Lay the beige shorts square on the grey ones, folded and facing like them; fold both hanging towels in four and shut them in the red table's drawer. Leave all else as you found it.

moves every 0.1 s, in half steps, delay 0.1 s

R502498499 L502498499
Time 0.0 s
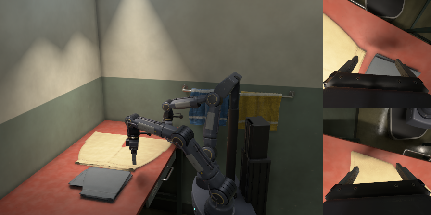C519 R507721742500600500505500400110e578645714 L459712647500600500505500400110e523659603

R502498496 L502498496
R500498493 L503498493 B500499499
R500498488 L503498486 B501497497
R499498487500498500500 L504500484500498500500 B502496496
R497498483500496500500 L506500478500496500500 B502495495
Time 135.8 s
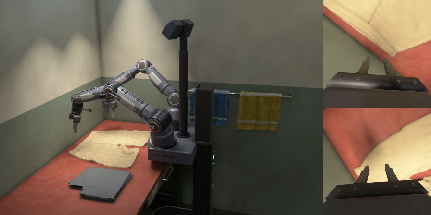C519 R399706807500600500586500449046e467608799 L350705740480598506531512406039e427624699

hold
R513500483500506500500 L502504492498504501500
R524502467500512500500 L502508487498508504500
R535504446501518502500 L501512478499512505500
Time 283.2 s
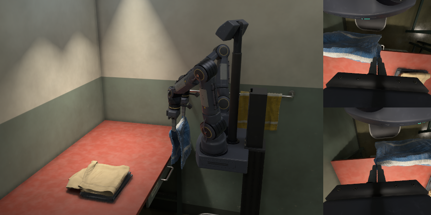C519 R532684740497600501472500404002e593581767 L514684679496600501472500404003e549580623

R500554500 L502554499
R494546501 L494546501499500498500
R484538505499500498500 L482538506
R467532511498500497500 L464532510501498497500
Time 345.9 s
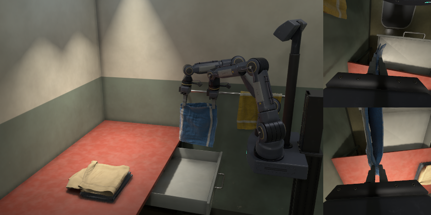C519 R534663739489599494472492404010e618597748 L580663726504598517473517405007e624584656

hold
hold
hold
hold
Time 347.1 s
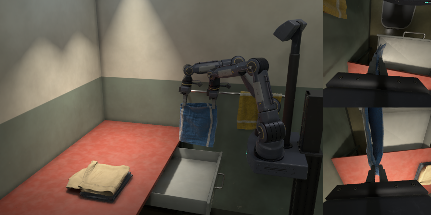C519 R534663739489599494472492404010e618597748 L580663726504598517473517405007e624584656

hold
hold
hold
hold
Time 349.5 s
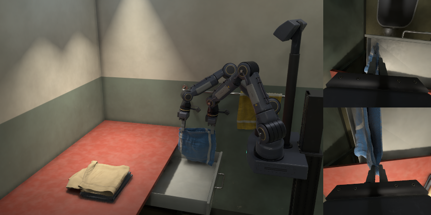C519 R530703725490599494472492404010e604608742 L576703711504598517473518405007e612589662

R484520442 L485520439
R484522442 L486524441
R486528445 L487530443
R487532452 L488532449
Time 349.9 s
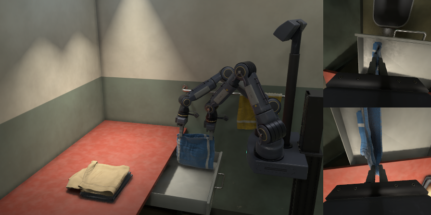C519 R526708713490599494472492404010e599613735 L573708699504598517473518405007e607589656

R489530462 L492530458
R493524472 L496524470
R498510485 L500512484
hold
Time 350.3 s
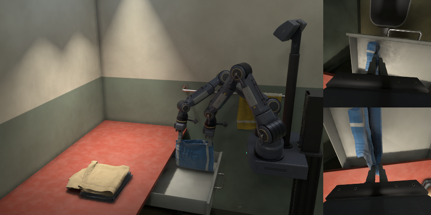C519 R524713706489599494472492404010e596616731 L571713693504598517473518405007e602590655

R503498501
hold
hold
hold
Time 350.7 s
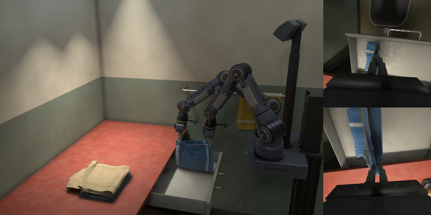C519 R524713706489599494472492404010e596616731 L571713693504598517473518405007e602590655

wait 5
R498506492 L501508490
R495516480 L497518479
R492530467 L492532467
R489540462 L490540460
R488546461 L489546458
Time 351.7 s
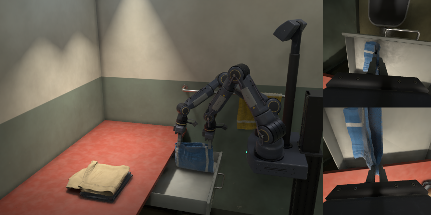C519 R523718701490599494472492404010e593622726 L569718688504598517473518405007e596593653

R488546461 L490548460
R488550461 L492552458
R488552465 L492552463
R493554481 L495556480
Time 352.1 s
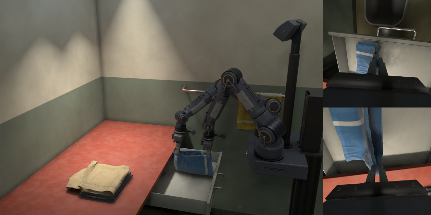C519 R520729693490599494472492404010e588631720 L567729680504598517473518405007e586599650

R500556500 L502558499
R506548522 L507550519
R510538536 L512540535
R514528550 L515530549
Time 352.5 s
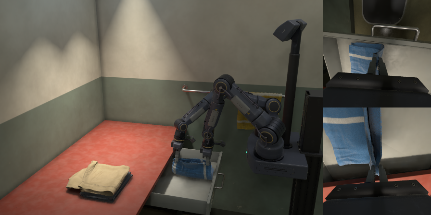C519 R520740694489599494472492404010e586637721 L567740681504598517473518405007e580608655

R517522560e501504548 L520524560
R519522563e502504550 L519522563
R517522560 L520524560
R516524558 L519528559
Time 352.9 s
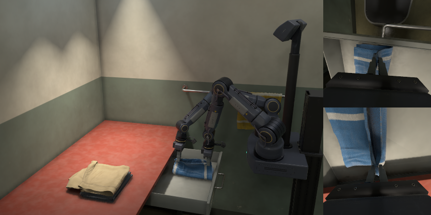C519 R523746706489599494472491404010e587637730 L570746693504598517473517405007e582613666

R516526554 L517528555
R512524544 L515524545
R510516532 L512518532
R504508514 L508508516
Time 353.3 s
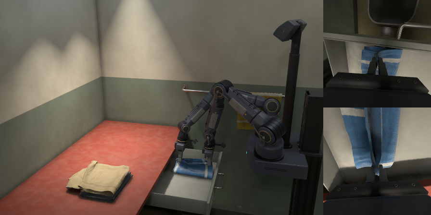C519 R526751716489599494473491404010e587639736 L572751703504598517473517405007e584619674

hold
hold
R501496497
hold
R502498499498498501500 L504500502
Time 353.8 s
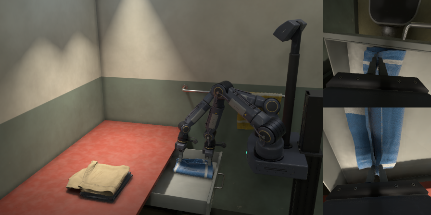C519 R526752718489599494472492404010e587639736 L573752704504598517473517405007e584619674

R503502505497498502500 L504504507496500500500
R505504513494500501500 L505508513489500502500
R506508522491500501500 L509512518483500503500
R507514524489500502500 L509514523481500507500
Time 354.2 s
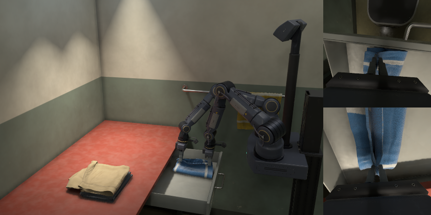C519 R527753720489599490473487405010e588640741 L573754707503599510473511404007e591621682

R507516524489500502500 L507514524479500508500
R508518525489498502500 L507516524478500506500
R507518524488498503500 L506518522480500505500
R508520521488500503500 L507520519481500507500
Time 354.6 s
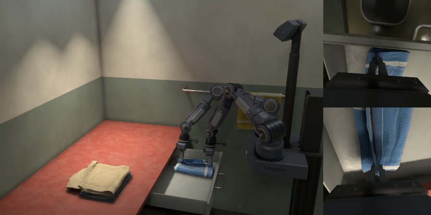C519 R529757726488598482474479406010e590645751 L575757712499600495472495404007e606629696

R505514516491500501500 L506516515484500505500
R503510510493500500500 L505510509490500503500
L502504503
L502500499498500501500
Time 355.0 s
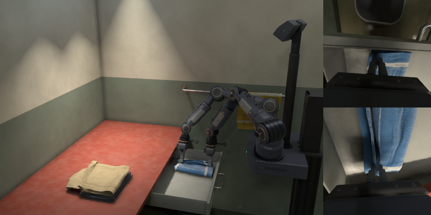C519 R529760728488596476474473407010e591649756 L575760714496599487473487405007e612634701

R502498499
hold
R500498500501500502510 L503498501500500500511
R501498502501500502508 L503498505
R504496507502500499520 L505496509500500500523
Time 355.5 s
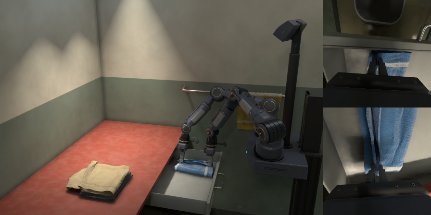C519 R529760729487596476474474407010e591648756 L575760715496599487473486405009e613635701

R506494510 L504494511
R504494511500500500530 L504492511500500500510
R504494511 L505492513
R505492513500500500516 L505490513
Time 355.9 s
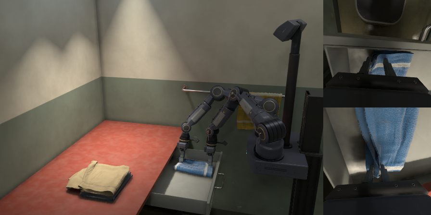C519 R530759731488596476474474407033e592647758 L576759717496599487473486405040e614635701

R507486512 L505486513e512500504
R507478512 L505478513e514496503
R505468513 L505468513
R504468511 L504466511500500500503
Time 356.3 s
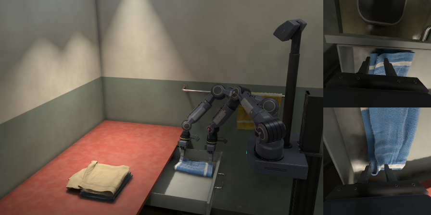C519 R531756734488596476474474407042e594644760 L577755720496599487473486405040e618633702

R503478505
L502494499
hold
hold
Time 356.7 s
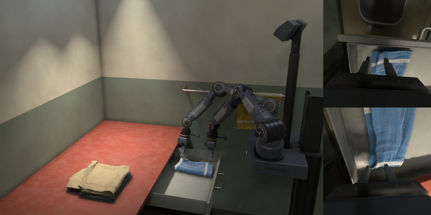C519 R531752736488596476474474407042e595642761 L577752722496599487473486405043e618631701

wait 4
R501498497
hold
hold
R508480493503500501500 L501484490504500500500
R514462489506500499503 L499466479510500497500
R520440483508500498500 L498446466514500496500
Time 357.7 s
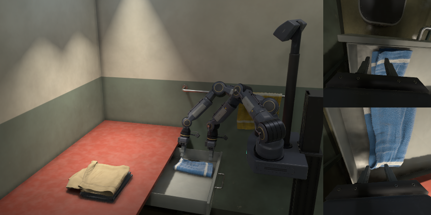C519 R532750735488597478474475407042e595637759 L577750721496599489473488405043e617626699

R527426479510500497500 L499436459518500494503
R530416480511500498500 L499428456519500493500
R530418480510500497504 L498428457518500494500
R525434483510500497500 L499440463516500495500
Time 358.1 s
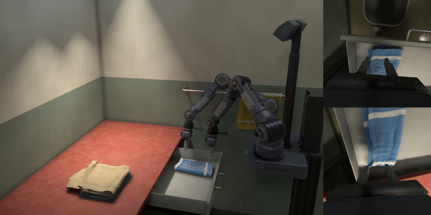C519 R538734731489598484473482405046e600621753 L577736712501600502472502404046e610609685

R518454487 L499460475512500497500
R509476492503500498500 L499478487
hold
hold
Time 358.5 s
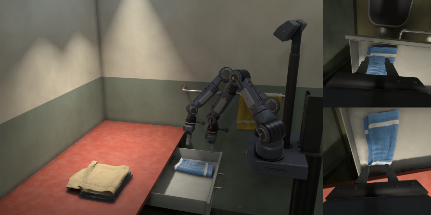C519 R540726729491599488473486405046e602615751 L576729708502600509472509404046e607603678

R502498499
R502494499 L501496495
R507478503502500503500 L497482483500500504500
R512458509507500508500 L493464469499500510500
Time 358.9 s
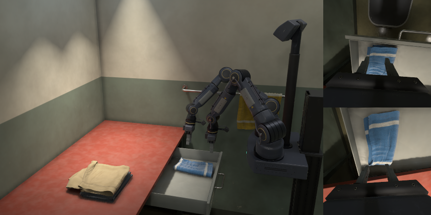C519 R541725729491599488473486405046e603614751 L576728707502600509472509404046e608602677

R519432517513500511500 L488440453499500517500
R524414521517502513500 L481422441500498523500
R526404520518502515500e566428486 L478414436499498526500
R526406517515502514500e569436487 L479414441498498524500
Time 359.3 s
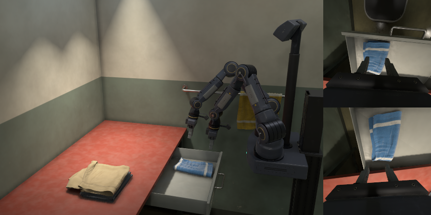C519 R544711733482598498473493404046e615600747 L573715697488599509472505404046e619590668

R527406514515502517500e574438484 L474410445499498526500
R528408509514502520500 L473410451502500527500
R528408504513500525500 L472408454506500529500
R526410501510500529500 L472408456507500531500
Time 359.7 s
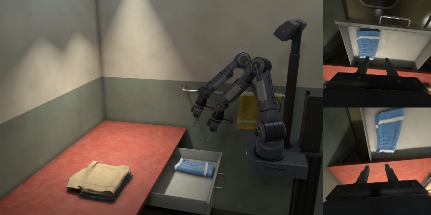C519 R550691736469595508472499404046e632587744 L567696686470595510472501404046e634581654

R527408502509500530500 L470404457507500531500
R527406502509500530500 L466402459507500531500e571488444
R529408501510500529500 L468404461509498530500
R530408503509500530500 L467400464508498533500
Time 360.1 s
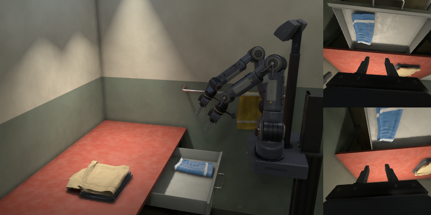C519 R556671737449585514473500404046e653580744 L560676677450585515472500404046e648578641

R532410502509500530500 L465400465508500533500
R532410502509502530500 L463398469508500533500
R532410499509502530500 L462396471509500530500
R532412499509500530500 L464398475509500530500
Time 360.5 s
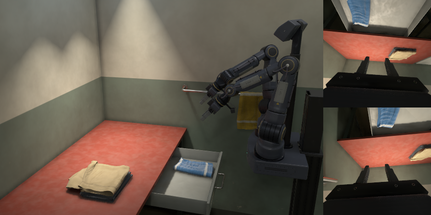C519 R562652737432570520472500404046e673581749 L553655670432571520472500404046e658578630

R528428500507500524500 L469414479506500526500
R521450499506500518500 L479438485504498519500
R509472499 L488466491502498511500
hold
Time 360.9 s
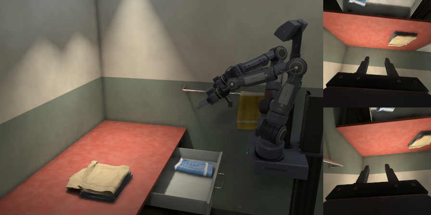C519 R567638737421557522472500404046e683584752 L547639667422558523472500404046e662579627

hold
hold
hold
hold
B500500498
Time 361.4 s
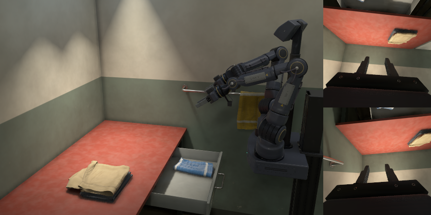C519 R567638737421557523472500404046e683583752 L547638666421557523472500404046e663579627

B500502494
B499504487
B498506480
B498507473
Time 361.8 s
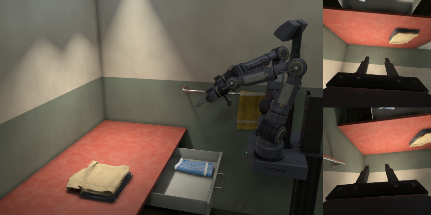C519 R570638739422558525469500405046e686583750 L547638669422557525469500405046e661579626

L502498499 B498509466
B497511460
B497513453
B496515449
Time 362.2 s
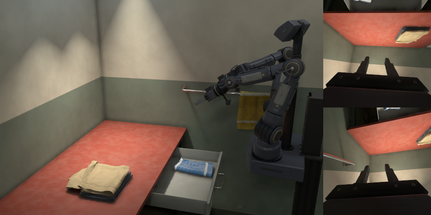C519 R578638746426557534458500409046e695583743 L547638679426557534458500409046e656579622

B496516443
B496518436
B496519433
B495520428
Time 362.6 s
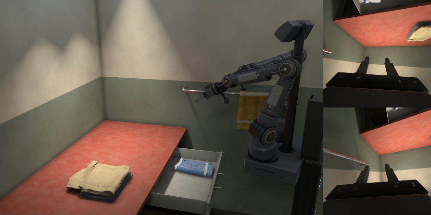C519 R593638753433557547442500418046e707583729 L550638693433557547442500418046e647579618

B495521424
B496522420
B496523417
B495524415
